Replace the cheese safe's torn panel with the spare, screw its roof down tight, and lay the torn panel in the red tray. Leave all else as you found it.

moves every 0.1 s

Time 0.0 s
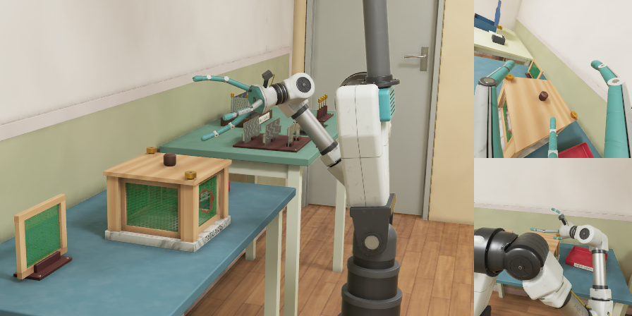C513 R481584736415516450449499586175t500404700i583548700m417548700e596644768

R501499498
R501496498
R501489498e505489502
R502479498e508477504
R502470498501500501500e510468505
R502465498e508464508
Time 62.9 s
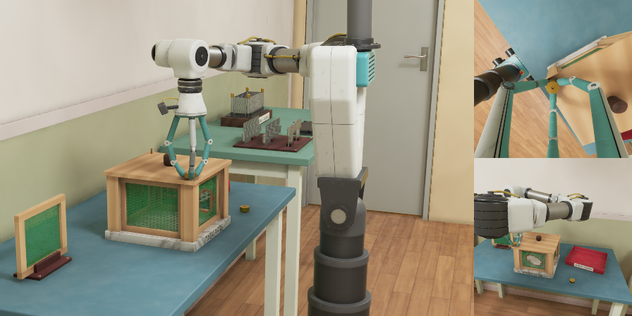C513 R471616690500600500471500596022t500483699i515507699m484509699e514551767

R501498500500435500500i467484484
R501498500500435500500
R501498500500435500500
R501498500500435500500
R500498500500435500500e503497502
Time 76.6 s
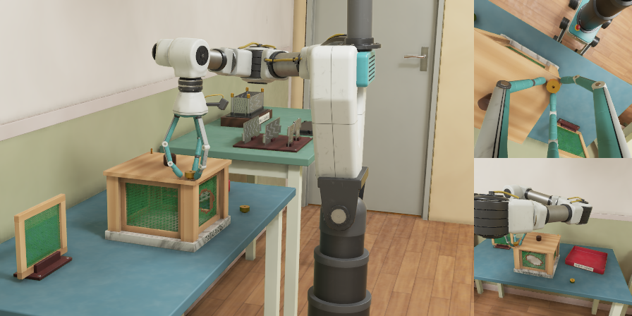C513 R472615690500600500466500406037t500475699i522513700m479513699e514555767

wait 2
Rt500505500i495497500m504498500
R501499498500498500500
R501499498500497500500t500505500i495497500m504498500
R501499498500494500500t500505500i495497500m504498500
R500499499500488500500t500500501i495497500m504498500
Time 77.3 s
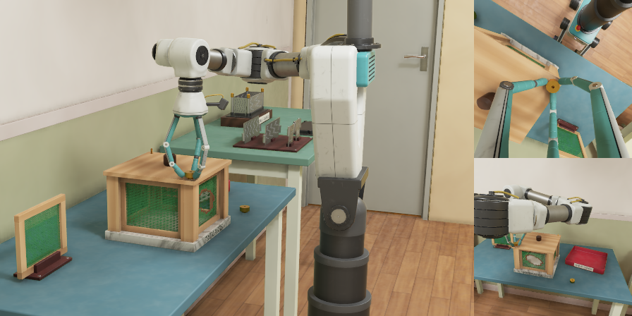C513 R472615690500600500469500405027t500480700i517510700m483510699e514555766

R500498499501478500500t500499500i499500500m500499500
R500499499501462500500t500508497i491494496m508495497
R501499499500448500500t500515495i481488492m517490493e503496502
R501499499500438500500
R501498499500433500500i483488493m517492494
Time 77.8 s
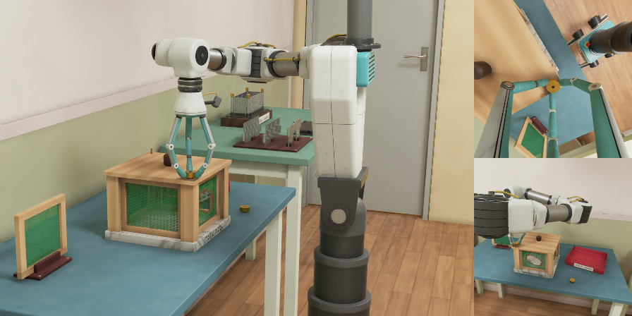C513 R472615690500600500524500403023t500482699i515511700m484508699e514555767

R501498499500432500500i483487493
R501499499500431500500t500513496m518492494
R501499499500431500500i482486492m518491493
R501498499500431500500t500514496m519491493e503496502
R500498499500432500500i482485492m519490493
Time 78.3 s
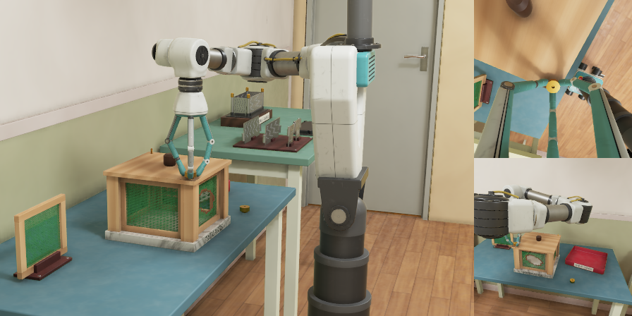C513 R472615690500600500595500468023t500482699i514511700m484508699e514554767

R500498499500432500500t500515495m520490492
R500498499500431500500i480484491m521489492
R500498499500431500500t500517494i478482490m524488491
R500498499500431500500t500518494i477482489m524488490
R500498499500431500500i478482489e502496501
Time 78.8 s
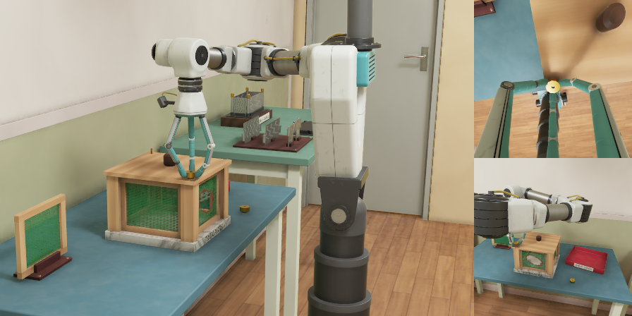C513 R472615690501600500579499562023t500483699i514511699m484509699e514554767

R500498499500431500500
R500498499500432500500
R500498499500432500500
R500498499500431500500
R500498498500431500500
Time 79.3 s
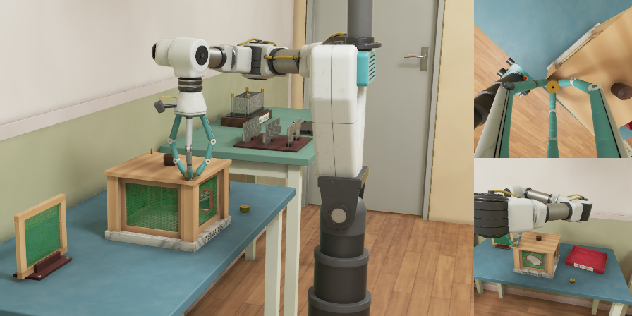C513 R472615690500600501491500600023t500482699i514511699m484508699e514553767

R500498498500431500500
R500498498500431500500e503497503
R500498498500431500500
R500498498500432500500
R500498498500432500500
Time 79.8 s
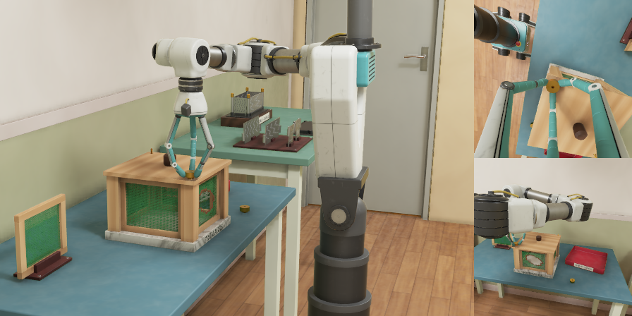C513 R472615690500600501412500547023t500482699i514511699m484508699e514552767

R500498498500431499500
R500498498500431499500e503497503
R501498498500431499500i479481490
R501498498500435500500
R501499498500453500500
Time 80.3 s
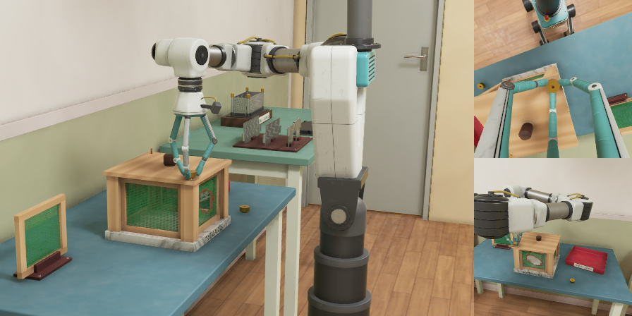C513 R472615690500600500412500452023t500482699i514510699m484509699e514551767

hold
hold
hold
hold
hold
R501498499500501500500t500509497i489491496m512494496
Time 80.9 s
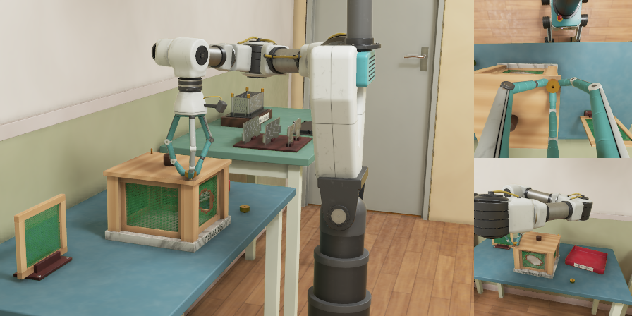C513 R472615690500600500425500434023t500482699i514510699m485509699e514551767

R501498499500502500500t500499500i500500501m500500501
R501498499500503500500i501500500m499500500
R501499498500508500500t500499500i501501500m499501500
R501499498500526500500t500498500i501501499m499501499
R501499499500546500500t500497500i502501500m498501500
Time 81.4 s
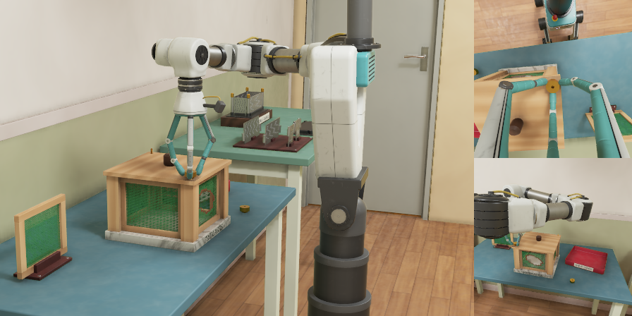C513 R472615690500600500414500448029t500479699i516512700m482510699e514551767

R501499499500561500500t500495500i505502500m496502500
R500499499501568501500i505501500e503499502
R500499499501570501500t500498500
R500499498500570500500
R501499498500570500500
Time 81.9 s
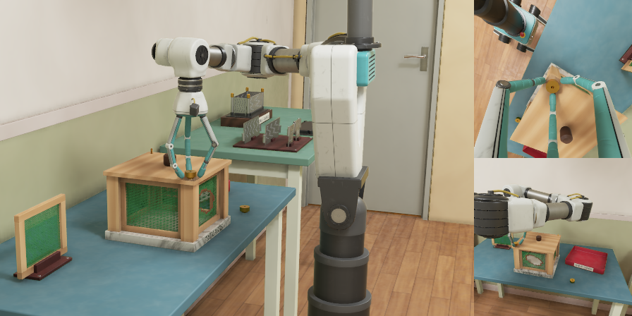C513 R471615690500600500409500542037t500475699i521513700m478512699e514552767

R501499499500571500500
R501499499500571501500e503500501
R501499499500571501500
R501499499500571501500
R501499499500570500500
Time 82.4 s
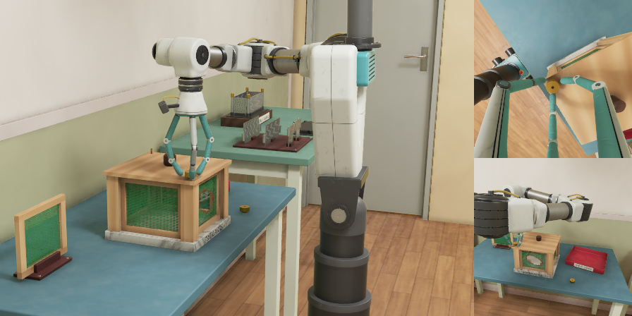C513 R472615690500600500489500599038t500475699i521513700m478512699e514552767

R501499499500570500500
R501499498500570500500e502500501
R500499498500571500500
R500499498500571500500i500499500
R501499499501571500500
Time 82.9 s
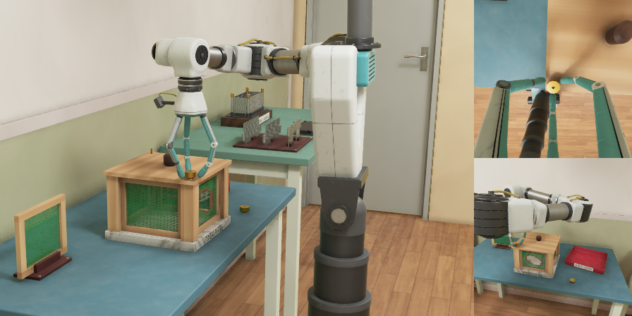C513 R472615690500600500579500561037t500475699i521513700m478512699e514553767

R501499499501570500500
R501499499501570500500
R500499498500571501500e503500502
R500499499500571501500
R501498499500571501500
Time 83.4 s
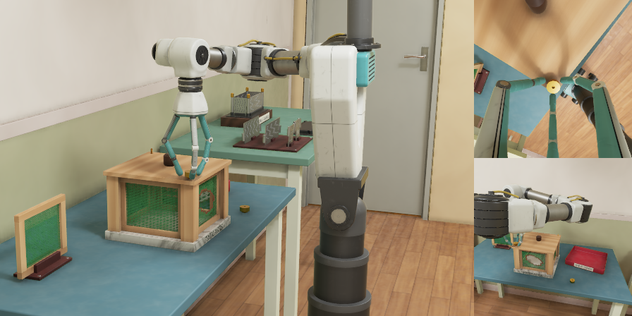C513 R471615690500600500593500464037t500475699i521512700m478512699e514553767

R501498499500570500500
R501499498500570500500
R501499498500571500500
R501499499500571500500e502500500
R501499499500571500500
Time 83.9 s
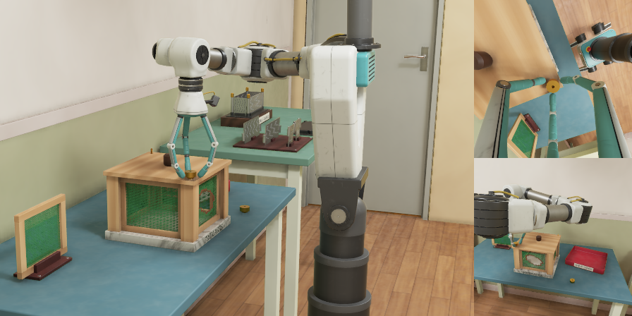C513 R472615690500600500518500402037t500475699i521512700m478512699e514555767

R501499499500567500500
R501499499500548500500
hold
R500499498
hold
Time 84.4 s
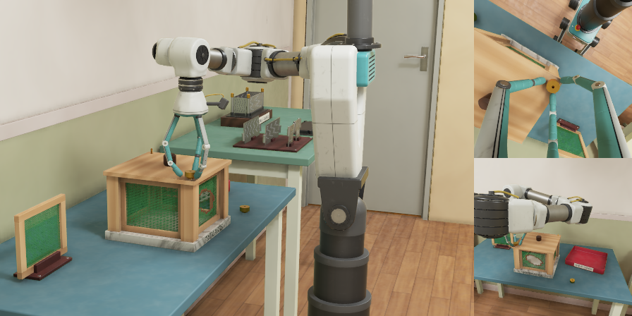C513 R472615690500600500466500406037t500475699i521512700m478512699e514555767

hold
hold
R501499499t500504500i495497500m504498500
R501499499500498500500
R501499499500496500500t500504501i495497500
R501499499500494500500t500504501i495497500m504498501
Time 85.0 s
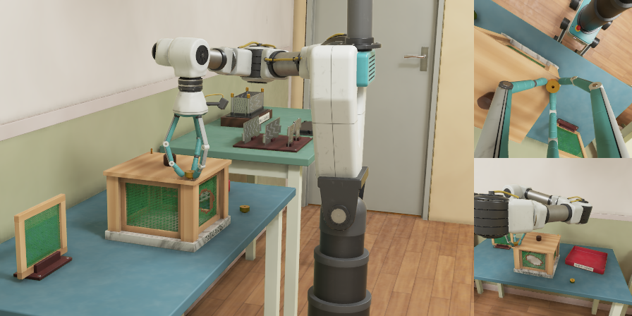C513 R472615690500600500469500405028t500479700i517510700m482510699e514555766

R501499499500488500500t500504500i499499499m504498500
R501499499500479500500t500501499i500500499m504498500
R501499499501462500500t500505498i494496498m506497498
R501499498501447500500t500512497i484490495m515493495
R501499498500437500500t500515496i480487493m519491493e502496501
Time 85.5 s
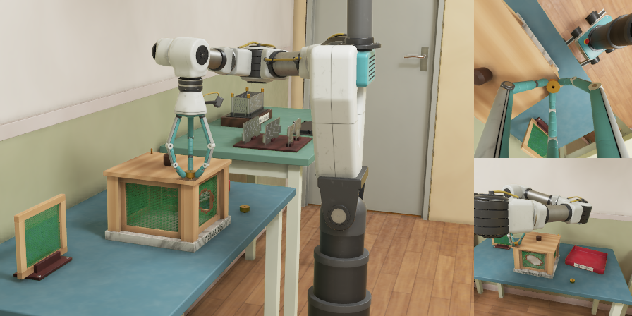C513 R472615690500600500516500401024t500482699i515510700m483508700e514555766

R501499498500433500500m519492493
R501499499500432500500m519493493
R501499499500432500500m519493493
R501499499500432500500m520493493
R501499499500432500500
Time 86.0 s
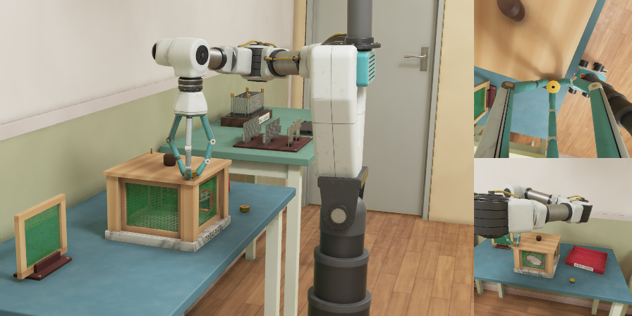C513 R472615690500600500591500458023t500483699i515510699m484508699e514554767

R501499499500431500500
R501499499500431500500m520494493e503496502
R501499499500431500500
R501499499500431500500
R501499499500431500500t500515495i479486491m523493491
